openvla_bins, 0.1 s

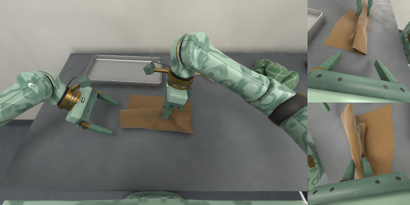R 38 31 458, -22 70 68, 5 -69 73, 23. L -145 48 473, 71 43 56, -5 82 -57, 100. Base. Head 0 55. Camera 1316, 0 -57 -82

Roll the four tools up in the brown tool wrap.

128 129 129 141 129 129 44 128 128 128 128 128 128 231 128 128 128 128 128
